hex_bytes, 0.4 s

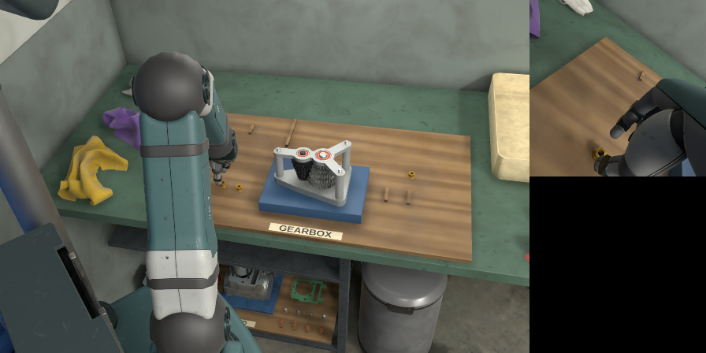R -164 878 990, -17 99 5, 26 0 97, 14, tips 15 26 124, 15 67 125, 6 43 75. Base. Camera 930, -5 67 74, 100 7 0

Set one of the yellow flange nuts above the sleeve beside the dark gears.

7CC819916800800800DB2800800800800800800800800800800800800
